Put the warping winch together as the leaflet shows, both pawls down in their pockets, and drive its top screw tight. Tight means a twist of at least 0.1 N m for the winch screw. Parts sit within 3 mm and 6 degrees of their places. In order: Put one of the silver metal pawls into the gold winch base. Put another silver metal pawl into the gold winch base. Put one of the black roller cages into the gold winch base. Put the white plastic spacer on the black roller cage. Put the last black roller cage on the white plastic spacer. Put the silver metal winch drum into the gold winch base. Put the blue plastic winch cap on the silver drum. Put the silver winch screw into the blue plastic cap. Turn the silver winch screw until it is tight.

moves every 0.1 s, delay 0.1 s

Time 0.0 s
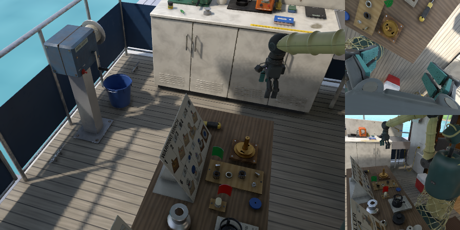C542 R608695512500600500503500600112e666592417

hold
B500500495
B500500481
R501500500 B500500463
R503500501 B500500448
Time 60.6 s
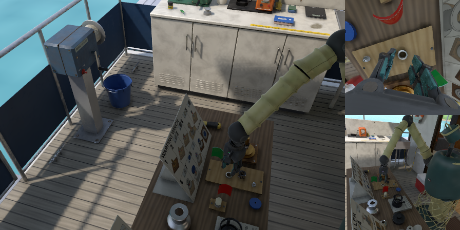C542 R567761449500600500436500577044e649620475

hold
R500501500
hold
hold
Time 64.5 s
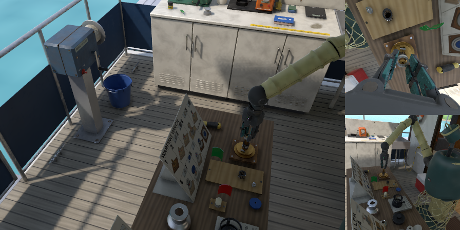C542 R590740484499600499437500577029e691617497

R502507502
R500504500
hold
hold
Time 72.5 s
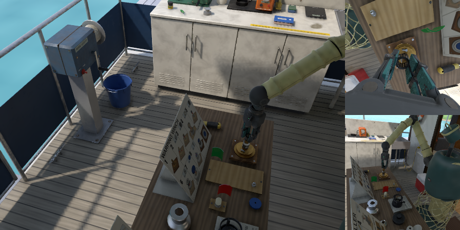C542 R590738482499600499437500578029e691616495

R502508509
R500507502
R500504500
hold
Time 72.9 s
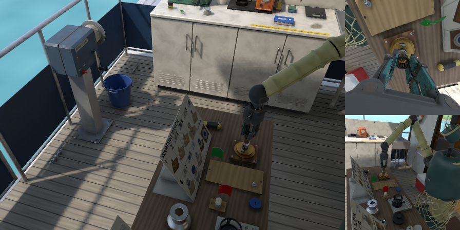C542 R591741486500600500437500577029e692618498

hold
hold
hold
hold
R500505500
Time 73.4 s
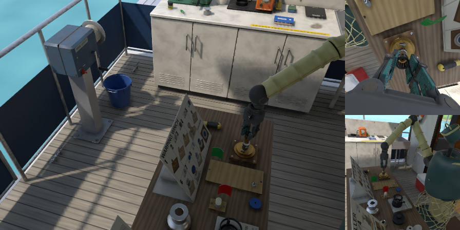C542 R591741486500600500437500577029e692618498

R500511500
R500516500
R500517500
R500515500
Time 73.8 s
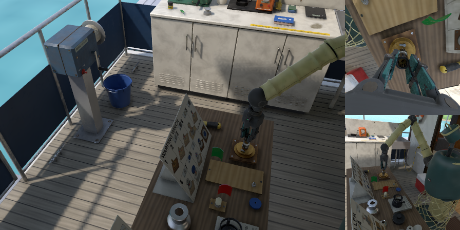C542 R591746486500600500437500577029e690619498

R499510500
R500506500
R500503499
hold
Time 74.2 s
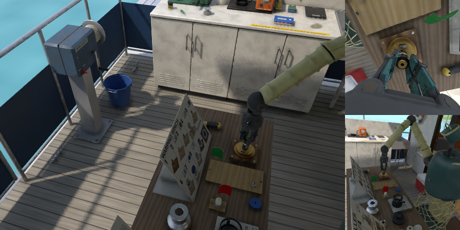C542 R591750486500600500437500578029e687620498

hold
hold
R500500500
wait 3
R500500499500500500514
hold
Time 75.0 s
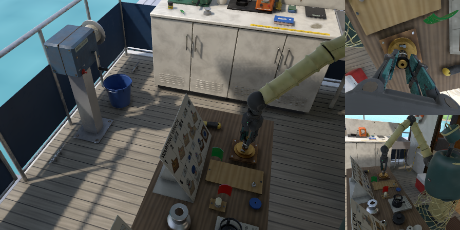C542 R591750486500600500437500577029e687620498

hold
hold
R500499500
R500491500
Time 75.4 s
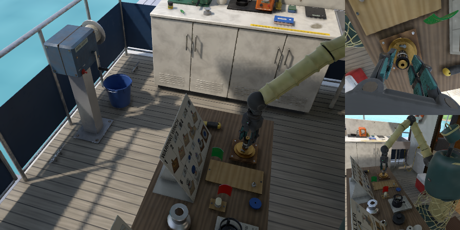C542 R591750486500600500437500577043e687620498

R500482500
R499478498
R496479496500500500540
R486482486501499499540
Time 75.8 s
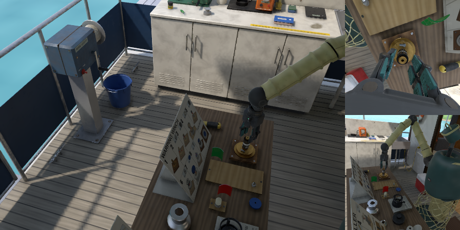C542 R591742485500600500437500577043e691618497

R475484473500499500540
R465487460500498500532e468495482
R460490454500498500500e460496479
R457493452500497500500e456497475
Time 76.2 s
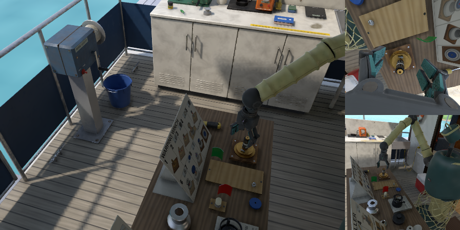C542 R577736470500600500435500576089e678615488

R455494451500497500500e456499474
R455494450499497501500
R456494451499497501500
R456494451500497501500
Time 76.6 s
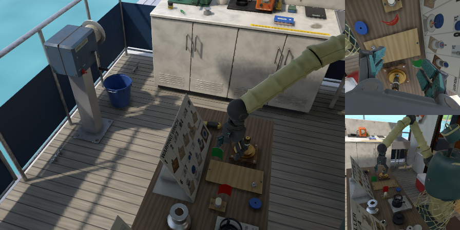C542 R561734451500600500432500573089e663615479

R455494450500496501500
R455494450499496501500
R456494452499496501500e461512473
R455494452500497501500e461514472
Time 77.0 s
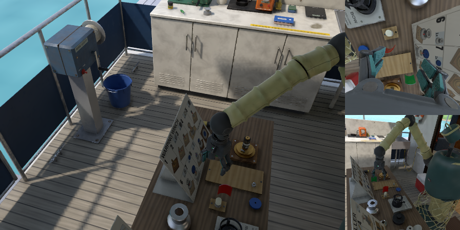C542 R540731427500600500427500569089e641618462

R455494451500497501500e462516468
R455494451499497501500
R456494452499496501500
R458496455500497501500
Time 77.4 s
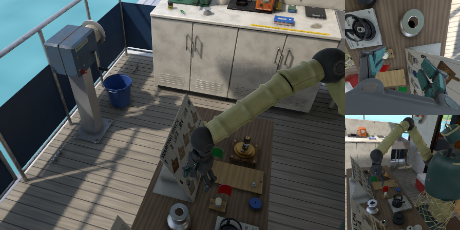C542 R524729408501600500425500566089e629624451

R462501458500498501500
R471514468500498501500
R481529480500498501500
R490539492500498501500
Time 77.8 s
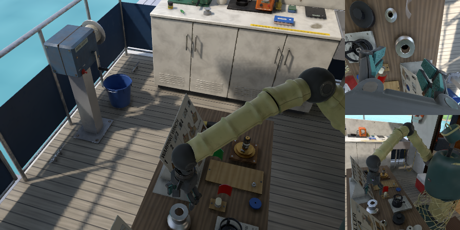C542 R510732392501600500422500563089e616633436

R497541498e486516502
R500532501
R501520502
R501509500
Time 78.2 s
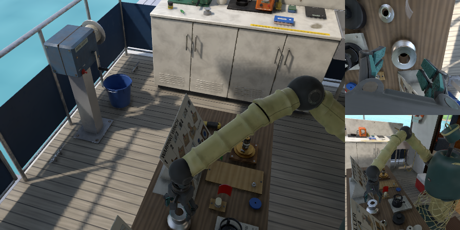C542 R508748390500600500421500562089e609640435

R500504500
R500502501500499500500
R500501501
R500500500
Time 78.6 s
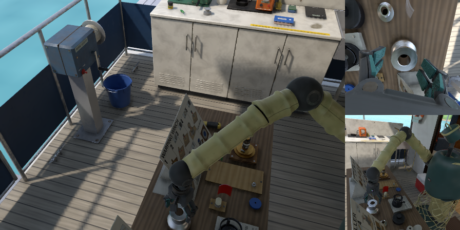C542 R508749390500600500421500561089e608641435

hold
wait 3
R498507502
R497514504
R497517504
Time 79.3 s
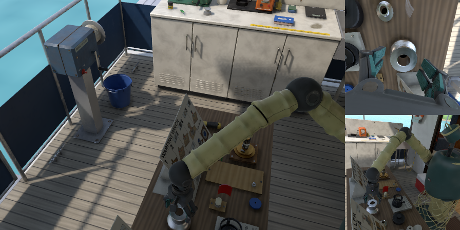C542 R507752391500600500421500561089e607643435

R499514502
R500508499
hold
hold
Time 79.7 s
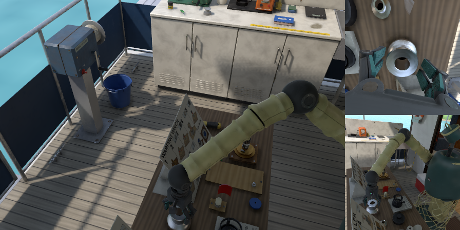C542 R507756391500600500421500561089e606645435

R501500500500500500460
R501500500500500500460
R500499500500500500460
R500500500500500500490
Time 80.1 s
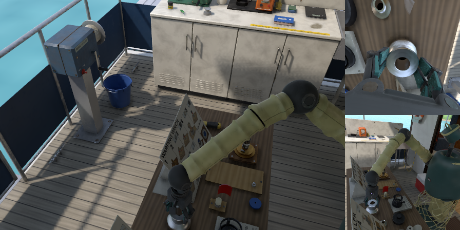C542 R507757392500600500421500561074e606644435

R500499500500500500490
R500499500500500500490
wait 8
R501491500
R501482500
R500469500
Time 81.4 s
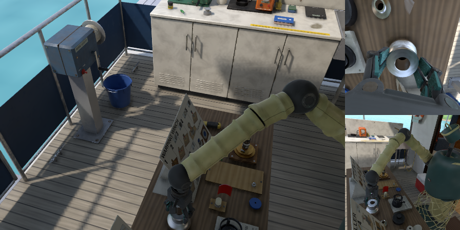C542 R507755392500600500421500561074e606644435

R501457501500499500500
R503445503499498500500
R507439507499498500500e521478511
R517443518500497500500e527475518
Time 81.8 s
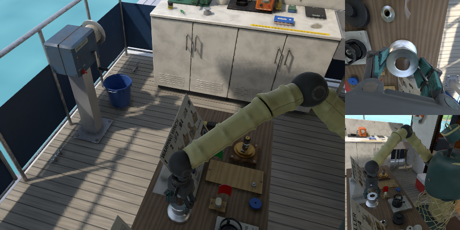C542 R508732393500600500419500559074e614635437

R527454530500497500500e533472526
R537471540500496500500e538473535
R544486547500496500500e540477541
R547496550500496499500e541481543
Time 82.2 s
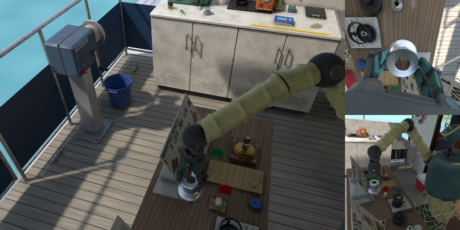C542 R523719409499600500416499555074e630623452

R547499550500496499500e542485543
R547501549500496499500e542489542
R547501550500496499500
R547501551500496499500
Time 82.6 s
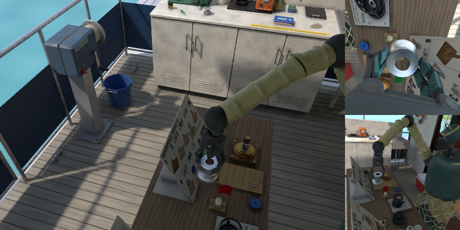C542 R542720431499600500413500549074e648618470

R547501550500495499500
R547501550500495499500e548500540
R547501550501496500500e549503539
R547502550501497500500
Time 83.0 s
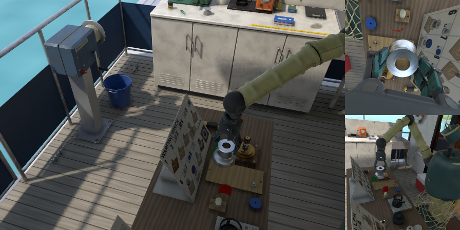C542 R559721450500600500410500544074e663617483

R547502549500497499500
R547502549500496499500
R546502548500497499500e552514532
R541503542500498499500e546516528
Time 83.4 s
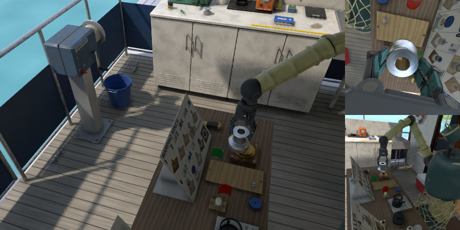C542 R581722475499600499408500539074e691622502

R532505535501498499500
R521506523
R512505512
R506503505
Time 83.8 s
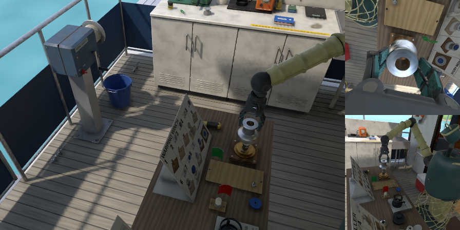C542 R590724485500600500407500538074e701626508

R502501501500500500500
R500500500
hold
hold
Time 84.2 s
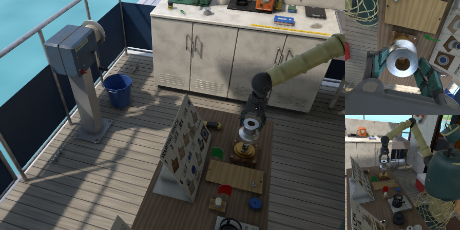C542 R591726486500600500407500538074e702627509

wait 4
R500498498
hold
hold
hold
R501504500
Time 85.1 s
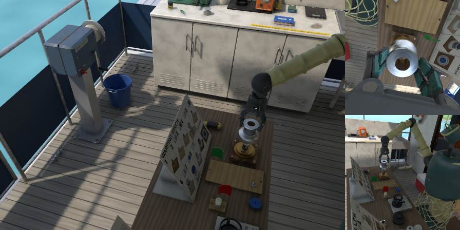C542 R591726486500600500407500538074e702627509

R501510499
R500515499
R500518499
R500524499e491508506
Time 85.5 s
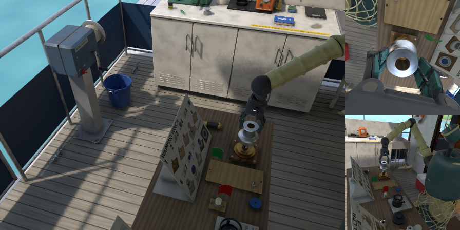C542 R591731486500600500407500538074e700628510

R501529500
R500531500
R500529499
R501520499
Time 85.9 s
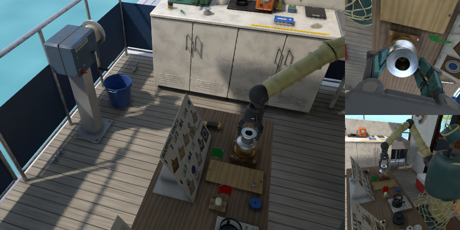C542 R591743486500600500407500538074e696630512

R501511499
R500505500
R500502500
hold
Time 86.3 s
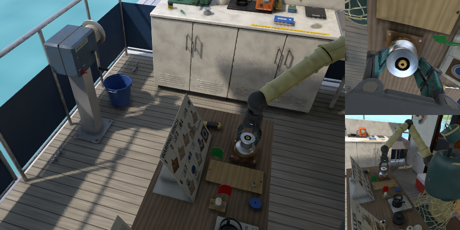C542 R591749486500600500407500538074e692632512

hold
R500498500
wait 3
R500500499500500500514
hold
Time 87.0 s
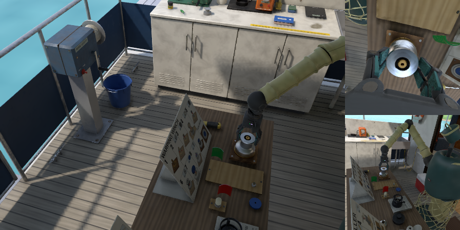C542 R591749486500600500407500538074e692632512

hold
hold
hold
R500493500
